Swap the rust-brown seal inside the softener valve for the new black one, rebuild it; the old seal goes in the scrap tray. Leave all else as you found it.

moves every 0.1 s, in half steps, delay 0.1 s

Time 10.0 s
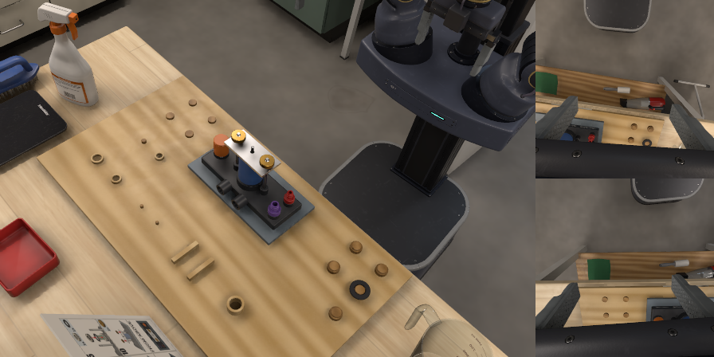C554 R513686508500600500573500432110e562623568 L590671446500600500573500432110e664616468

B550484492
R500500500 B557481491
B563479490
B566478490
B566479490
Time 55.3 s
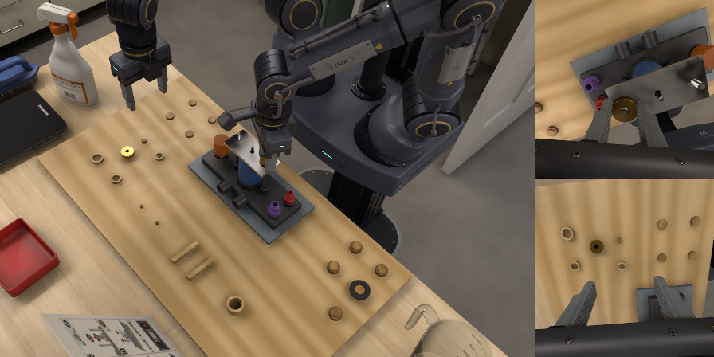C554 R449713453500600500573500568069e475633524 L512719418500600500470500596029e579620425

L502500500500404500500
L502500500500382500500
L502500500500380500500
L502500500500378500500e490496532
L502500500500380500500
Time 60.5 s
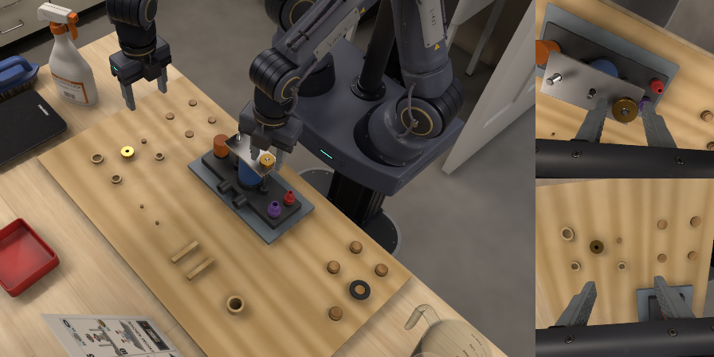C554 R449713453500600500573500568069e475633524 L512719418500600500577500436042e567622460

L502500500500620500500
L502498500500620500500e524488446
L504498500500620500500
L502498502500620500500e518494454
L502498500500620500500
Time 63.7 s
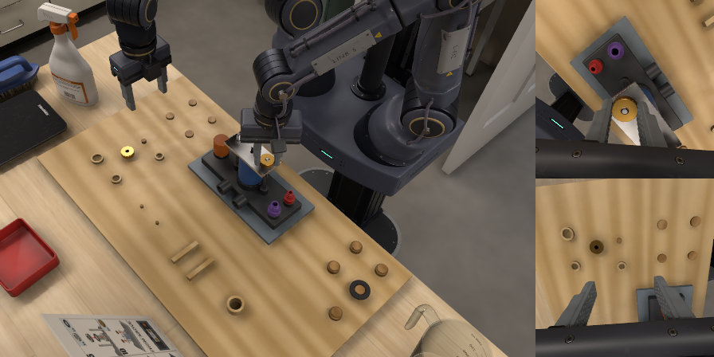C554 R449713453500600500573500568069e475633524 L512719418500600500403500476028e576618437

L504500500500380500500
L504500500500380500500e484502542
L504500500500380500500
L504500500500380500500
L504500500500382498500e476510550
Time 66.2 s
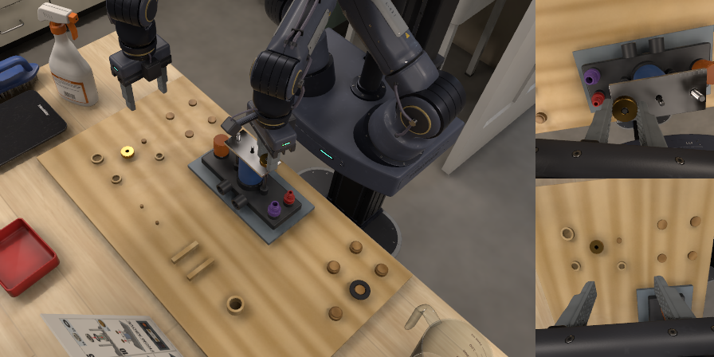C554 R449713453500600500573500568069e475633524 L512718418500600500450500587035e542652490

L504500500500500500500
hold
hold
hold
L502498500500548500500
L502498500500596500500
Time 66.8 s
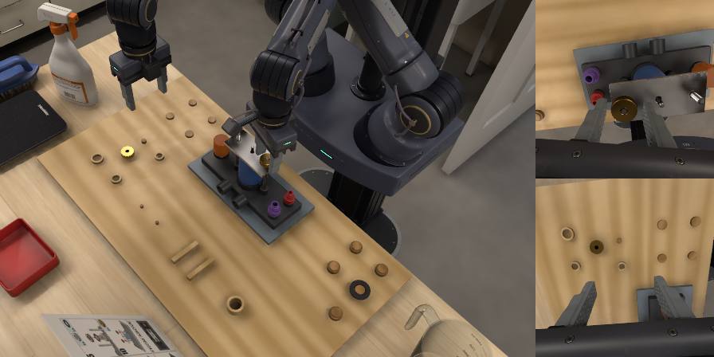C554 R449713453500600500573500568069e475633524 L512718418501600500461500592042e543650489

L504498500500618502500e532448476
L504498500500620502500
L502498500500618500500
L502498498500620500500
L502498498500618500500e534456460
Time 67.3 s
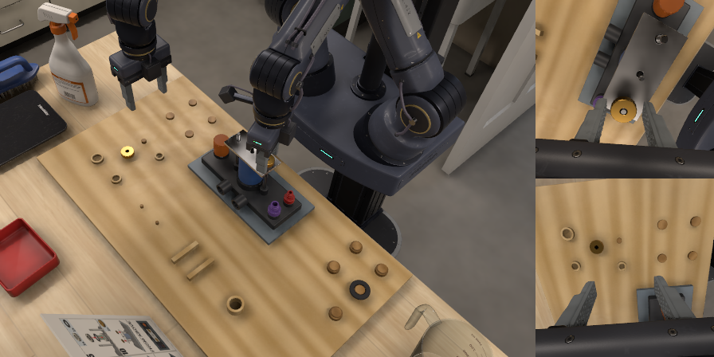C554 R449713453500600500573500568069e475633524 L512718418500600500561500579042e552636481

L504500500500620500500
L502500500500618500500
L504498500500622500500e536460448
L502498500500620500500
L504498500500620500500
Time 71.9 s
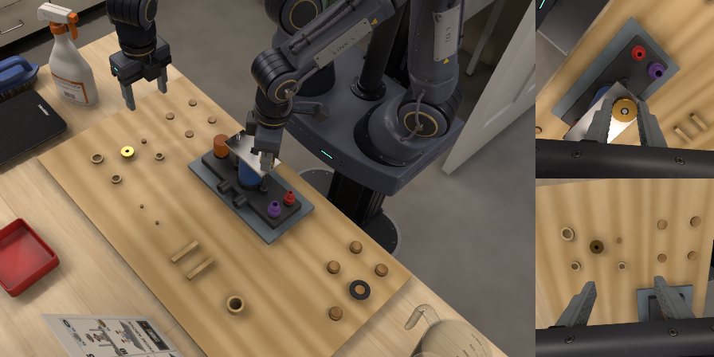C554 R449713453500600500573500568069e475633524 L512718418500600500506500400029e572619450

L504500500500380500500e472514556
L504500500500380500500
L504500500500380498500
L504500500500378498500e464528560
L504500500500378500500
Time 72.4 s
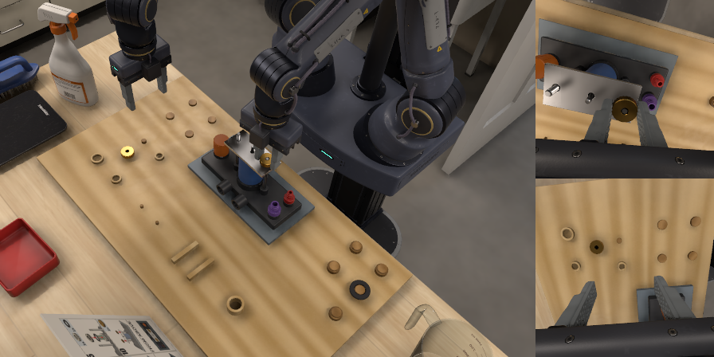C554 R449713453500600500573500568069e475633524 L512718418500600500591500459029e564624464

L504500500500382500500
L504500500500380500500e458540558
L504500500500382500500
L504500500500380498500
L504500500500382498500
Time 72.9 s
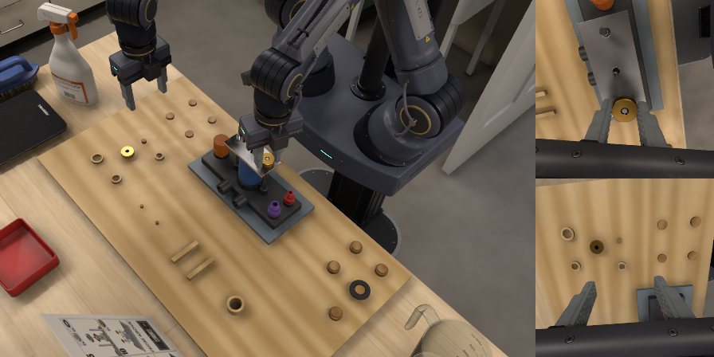C554 R449713453500600500573500568069e475633524 L512718418500600500586500551029e557631476

L504500500500380500500e458552544
L504498500500378500500
L504498500500382498500
L504498500500382498500
L502496500500388498500e464554524
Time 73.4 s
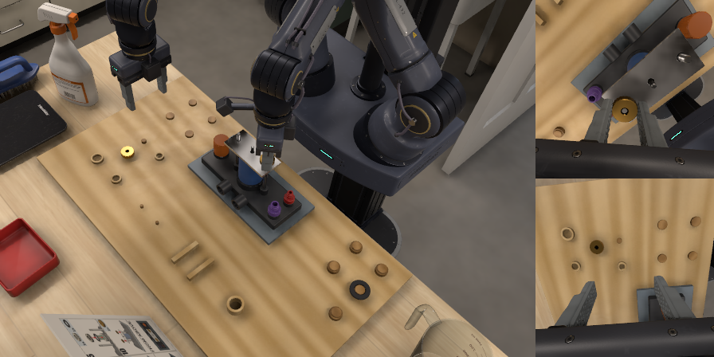C554 R449713453500600500573500568069e475633524 L512718418500600500486500599029e546646488

L502496500500422500500
L502498500500460500500
L504498500500486500500
L504498500500496500500
hold
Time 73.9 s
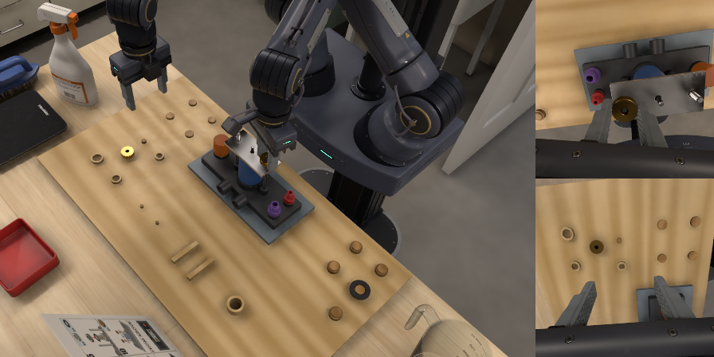C554 R449713453500600500573500568069e475633524 L512717418500600500450500587029e542651490

hold
L504478500
R508498498 L504460494500504500500
R536498484 L508474468500518500500
R568498468 L514510438500536500500
R598498454e502496474 L520540408500550500500
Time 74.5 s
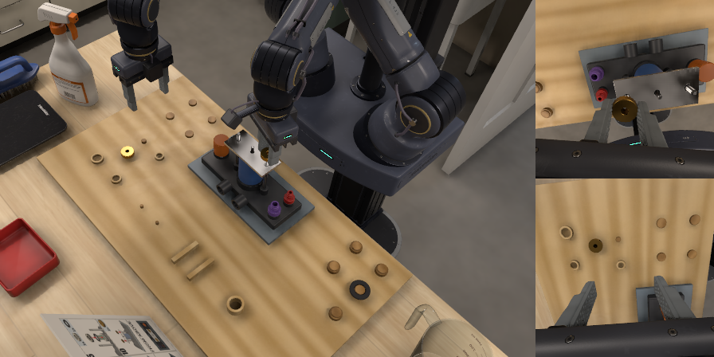C554 R453713451500600500573500568069e476632522 L513713414501600500458500591029e542647484

R616498446 L524554394500560502500e462480404
R628500442 L524560388500564502500
R632498440 L524562386500566502500
R630498442 L524560388498564502500
R626498442 L524562388498564502500
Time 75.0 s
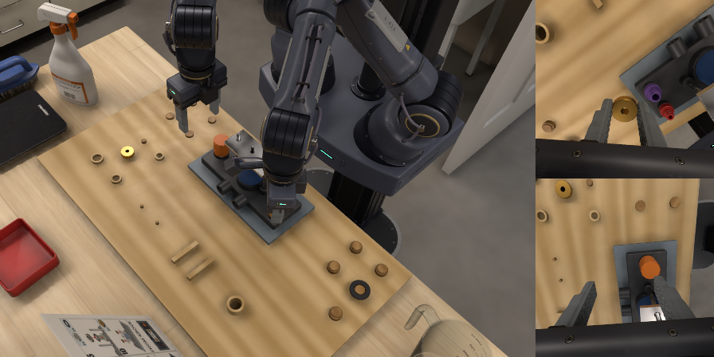C554 R480713438500600500573500568069e478632513 L517726389500600501505499600029e535643461

R610500450 L522560396498560500500e482516384
R588498460 L518558408498554500500e486524396
R550498480 L512556440498536500500e494520422
L508554470500520502500e504510442
L504548490e502508460
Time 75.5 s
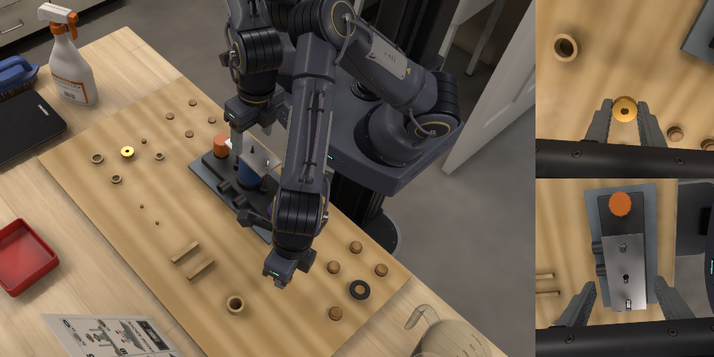C554 R505713426499600500573500568069e481632498 L522742365501600500551499586029e531646434

L500536498e502504474
L500526502498500500500e504500480
L500516502498500500517e506498486
L502508502
hold
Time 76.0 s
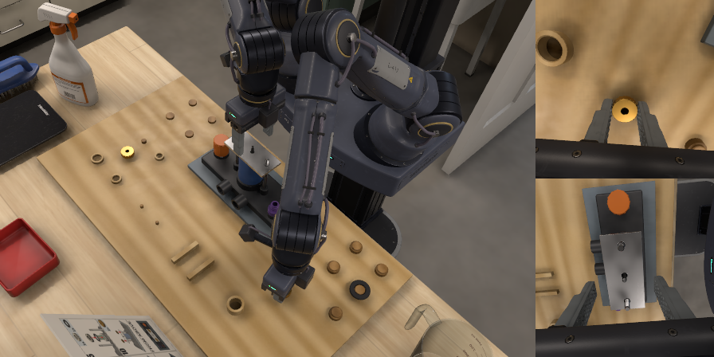C554 R505713426500600500573500568069e481632498 L522752363500600500554500584029e532647426

hold
hold
hold
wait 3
R502524500500498500500 L502476502
R502550500 L504454504500502500500
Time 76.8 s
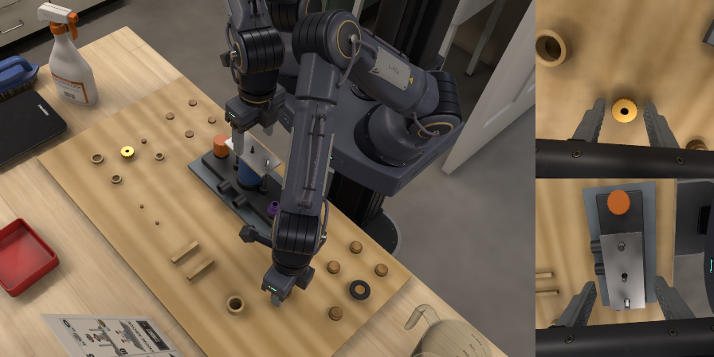C554 R505715426500600500573500569069e481633497 L522750363500600500554500584046e533646427

R502568502 L508436506500504500500
R502570502500500500500 L516430510500508500503
R502556502 L526418516500514500500
R502536502500500500460 L534408524500518500506
R502516502500500500460 L540404528500522500500
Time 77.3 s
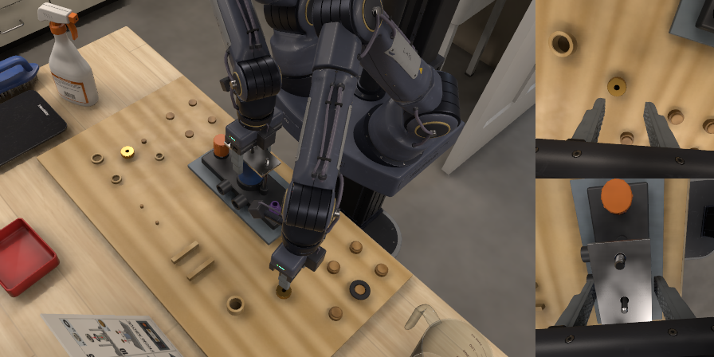C554 R505730426500600500573500569069e478637491 L527731367500600500562501579047e543634434

R502504502500500500460 L540410528500522500506e556456538
L536420524500520498500
L530436520502516498500
R500498500498500500460 L518464512
R500500500500500500490 L508486504500504500500
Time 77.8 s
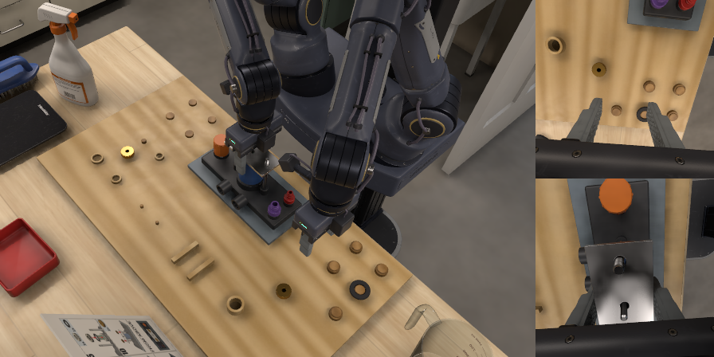C554 R505731426500600500573500569054e478637491 L535714372500600500573500569053e555626441

R500500500500500500490 L502498502
R502500502500500500490
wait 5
L500498502
hold
hold
L500498502
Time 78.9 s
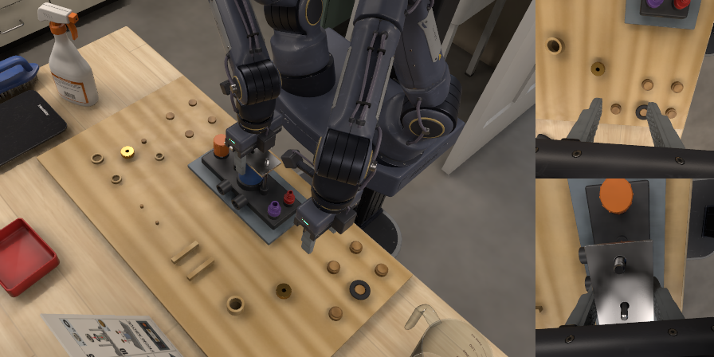C554 R505731426500600500573500569054e478637491 L535713372500600500573500568053e556625442

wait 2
R500474502
R500448500
R502430500e506486524
R502430502
R500432502
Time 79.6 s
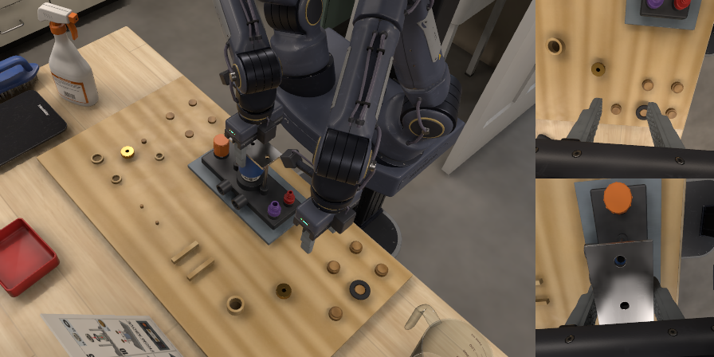C554 R505720426500600500573500569054e480634496 L535713372500600500573500568053e556625442

R502430502
R502430500
R496434500
R474448500
R446466500
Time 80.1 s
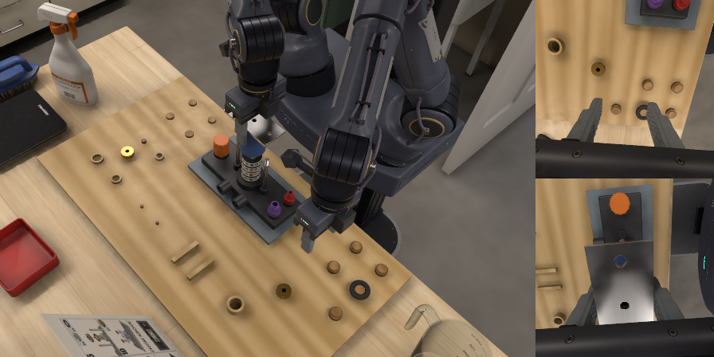C554 R504705426500600500573500569054e482631499 L535713372500600500573500568053e556625442

R414490500
R394510498
R394536498
R400560498
R414580498
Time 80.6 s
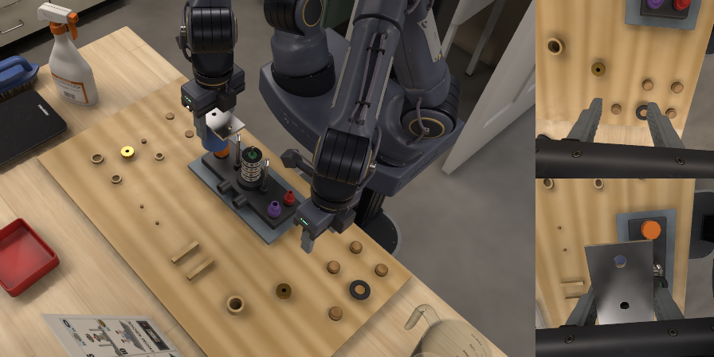C554 R481706425501600501573499569054e475635502 L535713372500600500573500568053e556625442

R424590500e456542488
R430592500e456546486
R438588500e460546484
R456580500
R478570500
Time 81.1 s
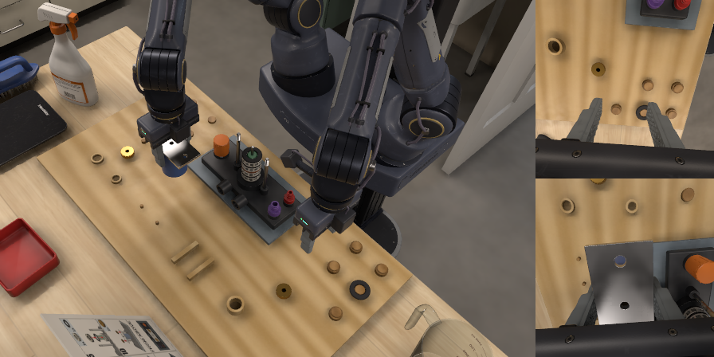C554 R463727425501600501573499569054e467644499 L535713372500600500573500568053e556625442

R494558500
R500548502
R502532502
R502520502500500500519
hold
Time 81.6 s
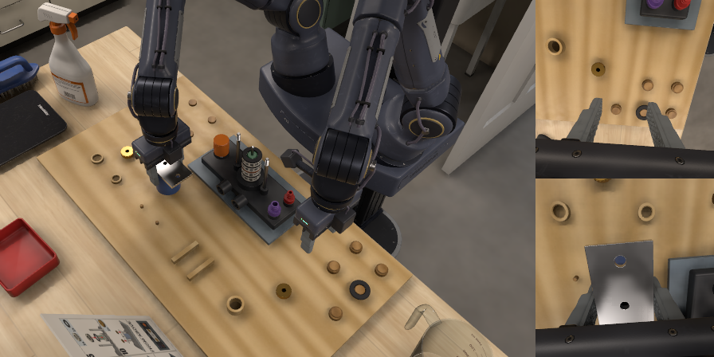C554 R460742425500600500573499569054e463651496 L535713372500600500573500568053e556625442

R502502500
R502498500
hold
hold
R502472502 L486498532500502500500
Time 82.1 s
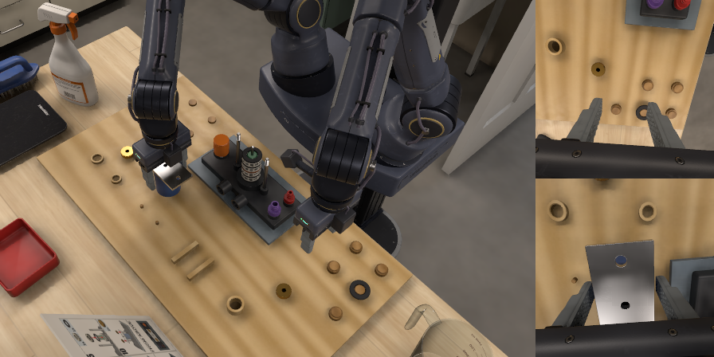C554 R460743425501600500573499569073e463651495 L535713372500600500573500568053e556625442

R500444504 L466498566500506500500
R496422512 L448496598500510500500
R492418528500500500491 L438496616500510500500
R480426562 L434496624500512500500e504508586
R466436596500500500484 L432496628500512500500
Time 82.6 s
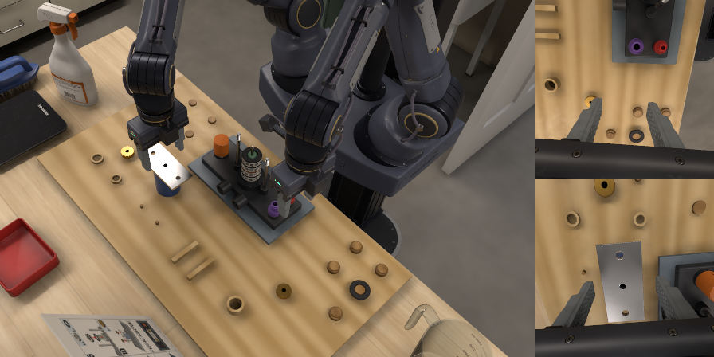C554 R457726431500600500573500569073e467642505 L521713396500600500578500562053e558625460

R460446612 L434496624500512500500
R460448612500500500480e534466596 L434496620502512500500
R466456594e534474578 L444496604502510500500
R476468570e528480552 L458496580502508500500
R490482538 L476498544
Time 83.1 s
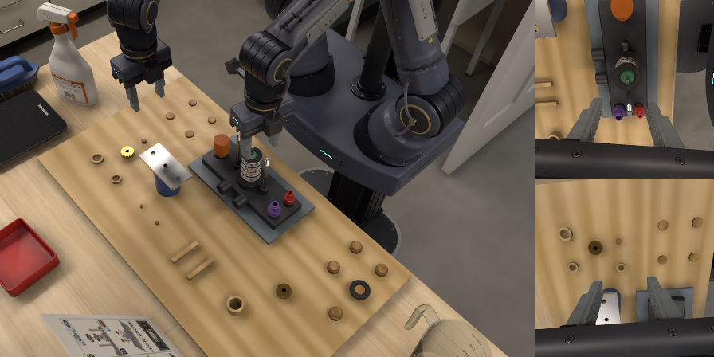C554 R448715455500600499573500569053e474634524 L507712423501600500583500555053e560629474

R498492514 L492500516
L502500500500500502500
hold
hold
L502498500
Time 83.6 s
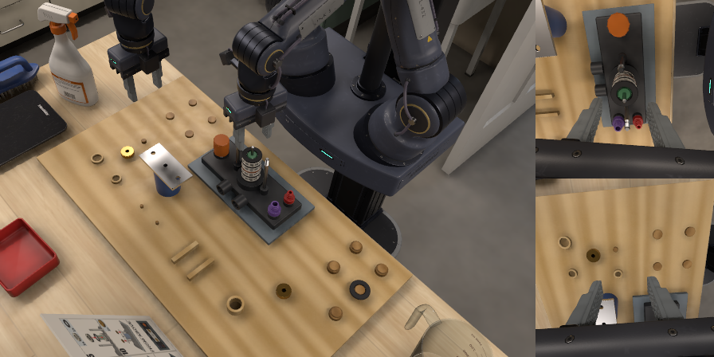C554 R447713458501600500573500569053e476633527 L505712426500600500584500554053e560630477

R502498500
L502510500
L504528500
L504548500
L504562498
L504564498
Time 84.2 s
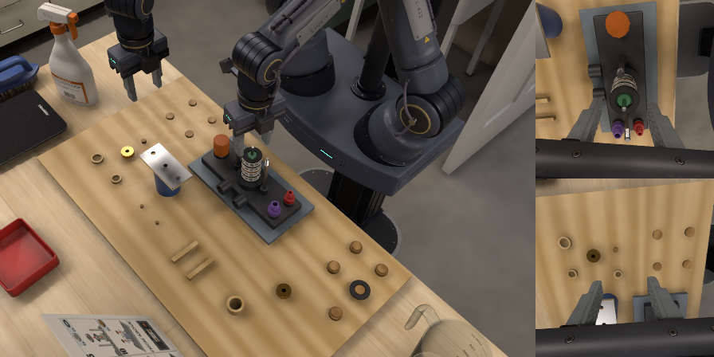C554 R447713458501600500573500569053e476633527 L505721426500600500584500554053e556631477

L502554500e472518502
L502538500
L502524500
L504512500
hold
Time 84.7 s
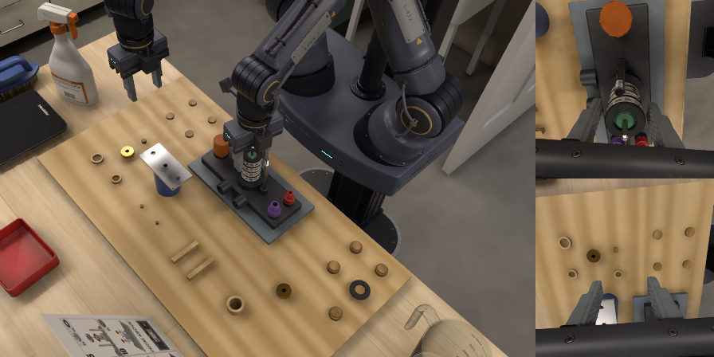C554 R447713458501600500573500569053e476633527 L505730426500600500584500554053e552634477

hold
hold
L502498500500498500460
L502500500500498500460
L502500500500500500460
hold
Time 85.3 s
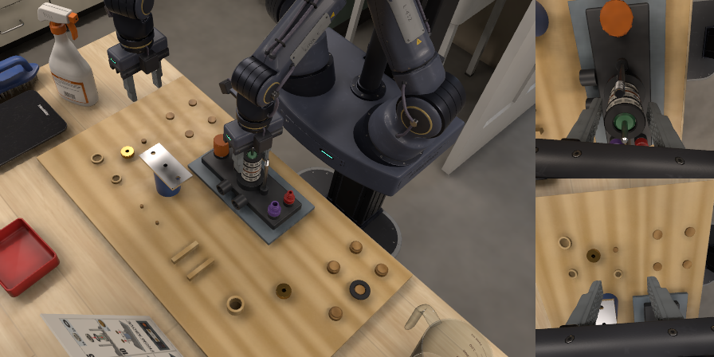C554 R447713458501600500573500569053e476633527 L505730426500600500584500554043e552635477

L504498500500500502460
L504498500500500502490
L502498500500500500490
L502498500500500500490
hold
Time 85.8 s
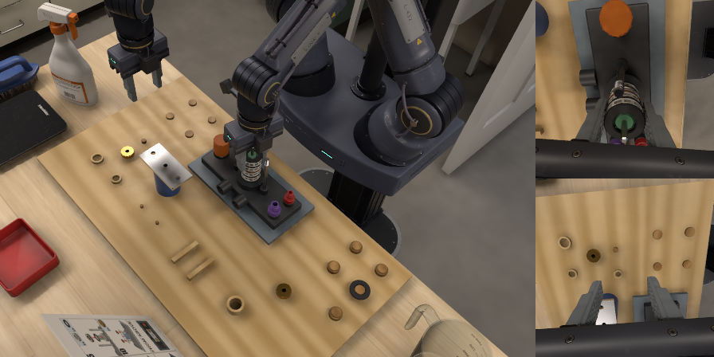C554 R447713458501600500573500569053e476633527 L505730426500600500584500554040e552634477

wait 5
L504500498
hold
hold
hold
L504478500
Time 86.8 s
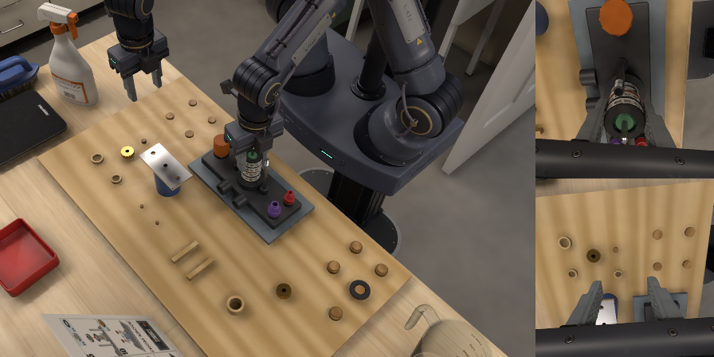C554 R447713458501600500573500569053e476633527 L505730426500600500584500554040e552634476

L504456500
L502442500
L502440500
L502440500
L506442498e520490500
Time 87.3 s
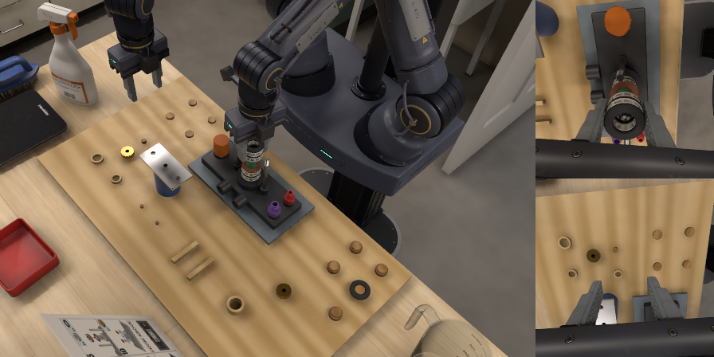C554 R447713458501600500573500569053e476633527 L505719426500600500584500554040e558630476

L520454482e516490494
R508498498 L536466464
R528498486 L552484446
R556498470 L566496434
R582498456 L572502428
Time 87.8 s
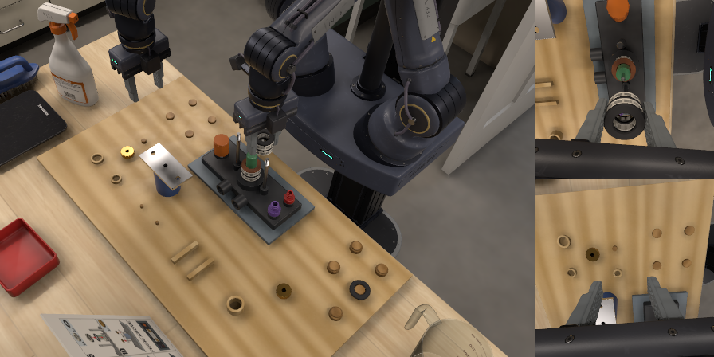C554 R450713456501600500573500569053e477632526 L512710418500600500584500554040e564626471

R602498446 L572502428
R610498442 L570506428
R612498440 L570510428e504488456
R610498440 L570514428
R610500442 L568518430
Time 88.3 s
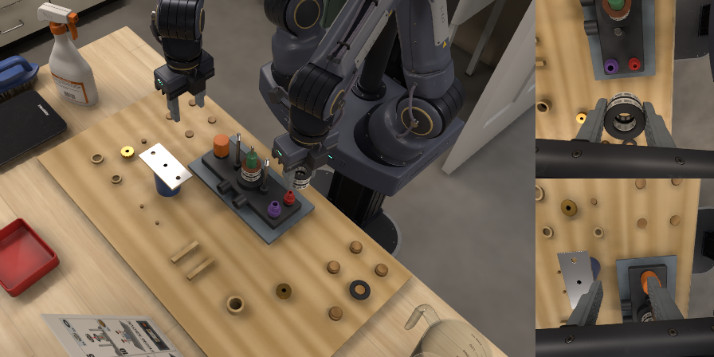C554 R476713442500600500573500569053e478631515 L530712399499600500584500554040e567621459

R608500444 L566524432
R606498444e504510430 L566530432
R590498452 L564532432
R568498464 L562532432
R540498480 L564530432
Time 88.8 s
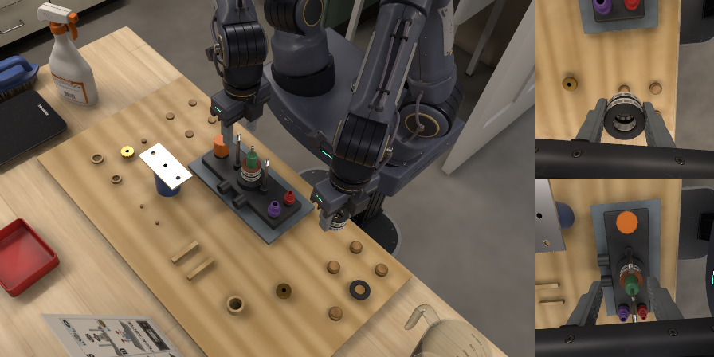C554 R502713428500600500573500569053e480633498 L547719380500600500584500554040e567620442

R516500494 L562528436
L558528440
L548524450
L528512470
R500498504 L510502490
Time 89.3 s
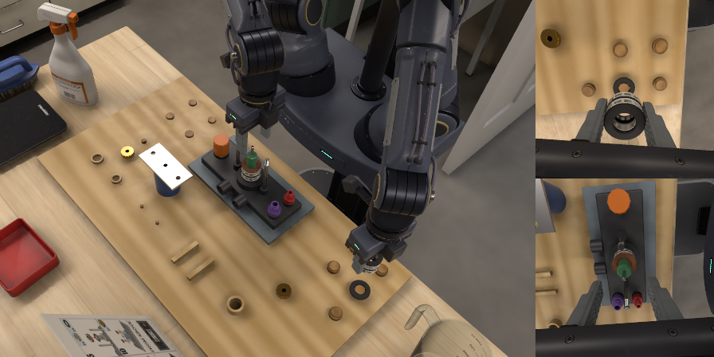C554 R505713426500600500573500569053e480633497 L560726366500600500584500554040e568622429

hold
hold
hold
hold
L500498504
hold
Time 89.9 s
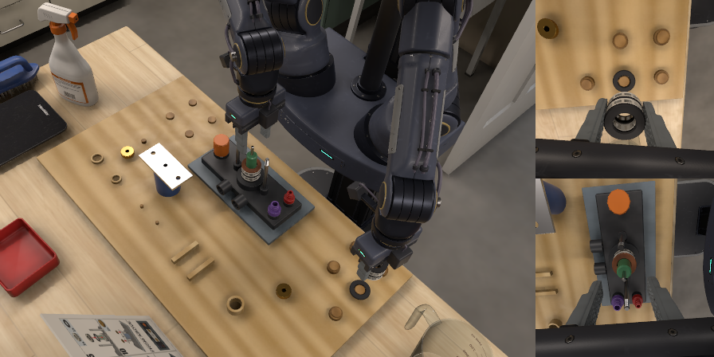C554 R505713426500600500573500569053e480633497 L561727365500600500584500554040e568622428

L500498504
hold
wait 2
R500518502 L498524504
R500540502 L496550504
R500562502 L498570502
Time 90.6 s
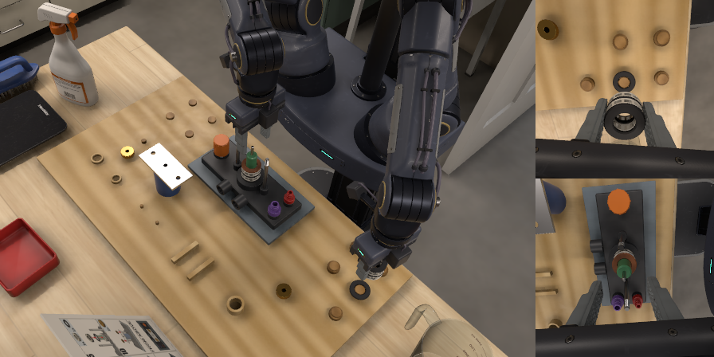C554 R505716426500600500573500569053e480634496 L561730365500600500584500554040e566623425

R500568502 L498576502
R502560502 L500568504500500500500e468528460
R502548502 L500554502
R502532502 L502536502
R500518502 L502520502
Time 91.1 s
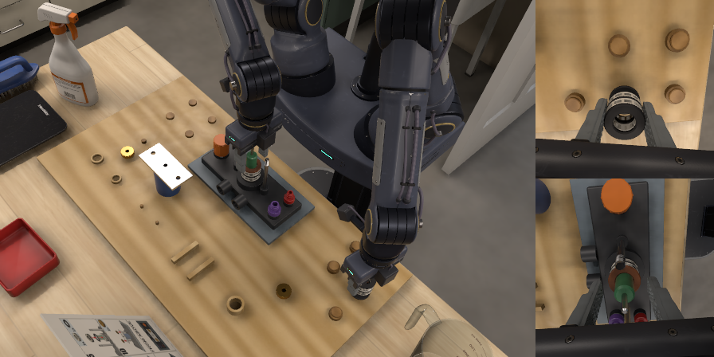C554 R505731426500600500573499569053e477638491 L560747365500600500584500554040e559629416

R500508502
L500500502
hold
R502498502500500500484 L500498502500500500514
L500498502500500500512
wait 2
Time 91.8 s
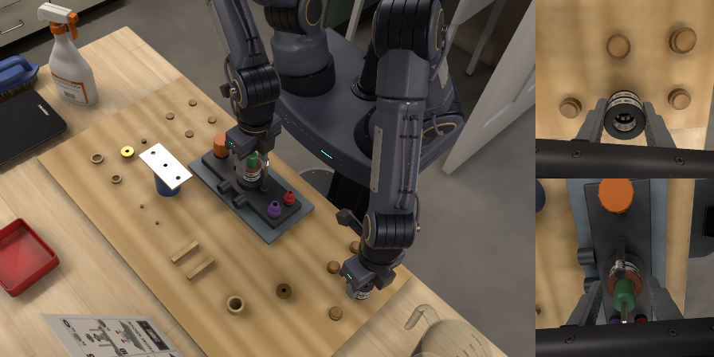C554 R505732426500600500573500569053e477638490 L560749365500600500584500554040e559630415

hold
hold
hold
R500498502500500502496
hold
hold
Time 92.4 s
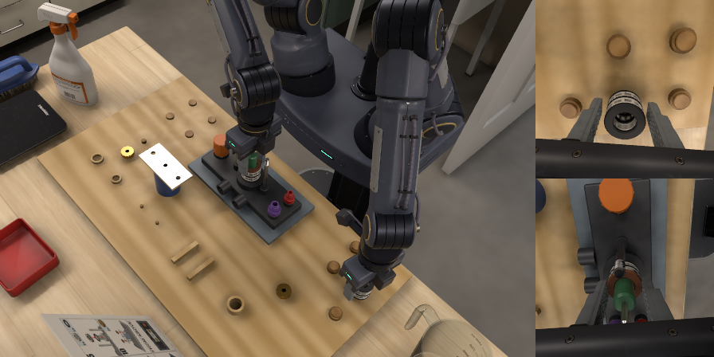C554 R505732426500600500573500569040e477638490 L560749365500600500584500554052e559630415

hold
hold
hold
R500500504
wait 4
R500478502 L502504502
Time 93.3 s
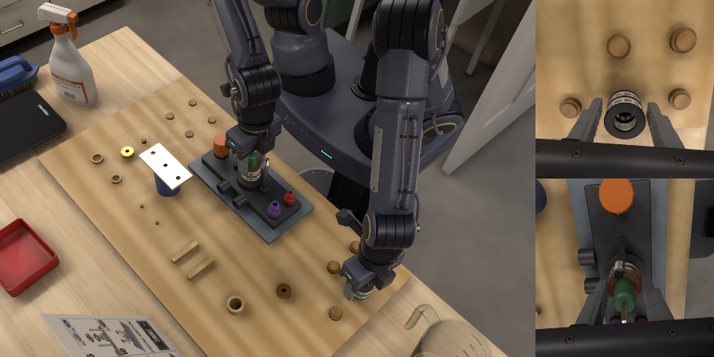C554 R505732426500600500573500569040e477638490 L560749365500600500584500554052e559630415

R500454502 L502508502
R502440502 L500508502
R502438502e504488524 L500506502
R500438502 L500504502
R492442500500496500500 L502502502500500500480
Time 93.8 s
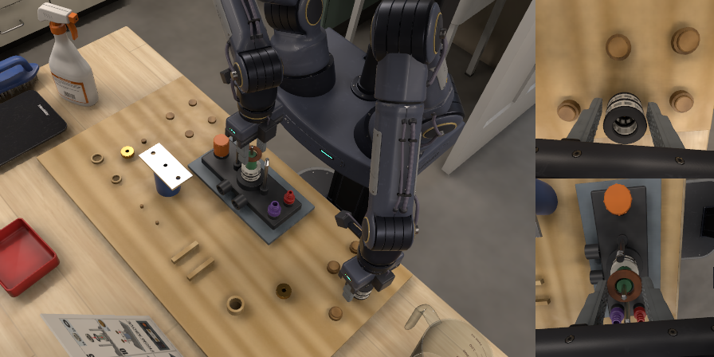C554 R505720426500600500573500569040e479634496 L560751365500600500584500554052e558631414

R460460496502482504500
R424484492506464510500
R392502486508450516500
R374510482506440520500
R366512480504436524500
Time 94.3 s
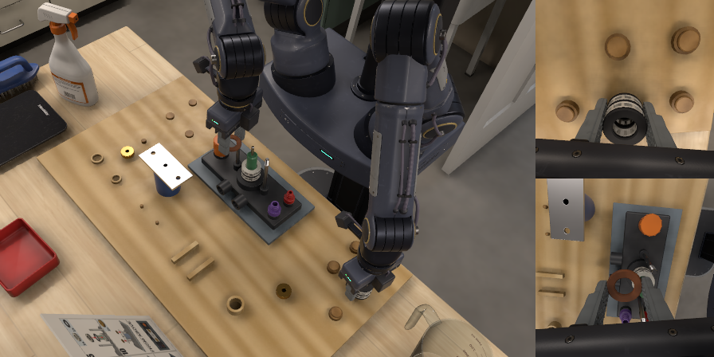C554 R491714424493600503555501583040e477636496 L560751365500600501584500554041e558631414

R364512478502436524500
R362512476500436524500
R364510476498436524500e462530514
R366510474494434524500
R368510472492436522500
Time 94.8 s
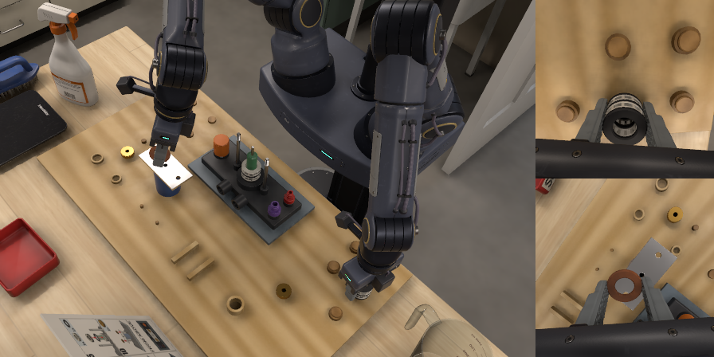C554 R452718418473596494495505600040e466645498 L560751365500600500584500554041e558631413

R366516466488438522500
R370518458486442522500
R380524448486454520500
R394530442484466518500e462568480
R408538434484478516500e468576464
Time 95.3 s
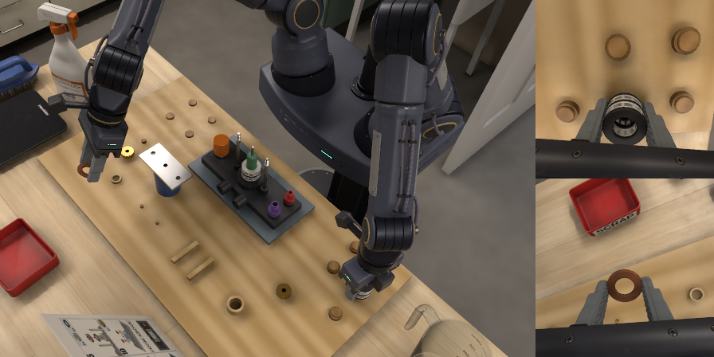C554 R419723407465589470448508585040e456658499 L560751365500600500584500554041e559631414

R416540430484488516500e476578450
R424542424486496514500
R426546422486498514500
R438540430488500512500
R452530446490500510500
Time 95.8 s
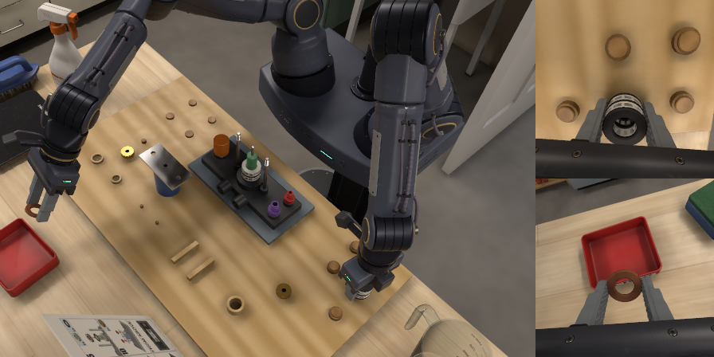C554 R398735389458581458440510579040e454678483 L560751365500600500584500554041e559631414

R474514468
R492504486496500504500
hold
hold
hold
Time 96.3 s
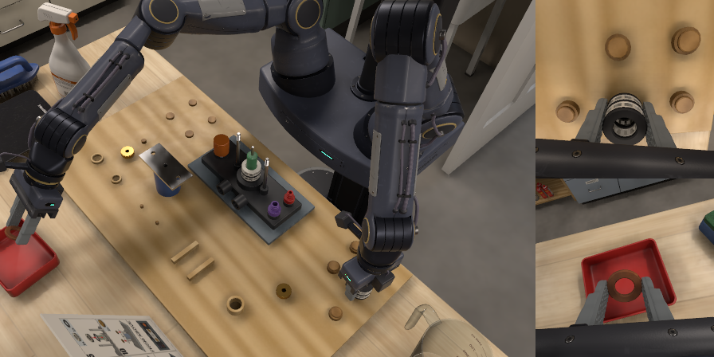C554 R393738383455577455440511579040e455682479 L560751365500600501584500554041e559631414

hold
hold
R504498500
hold
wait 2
R498516496
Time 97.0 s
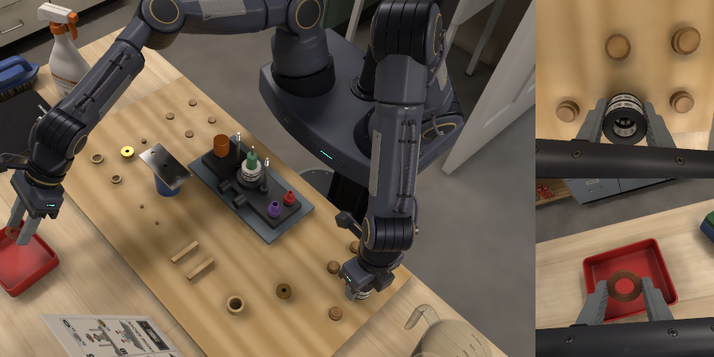C554 R393738383455577455440511579040e455682479 L560751365500600501584500554041e559631414

R494534492500500498500
R492546488
R490544488
R494538488500500500500
R496528492
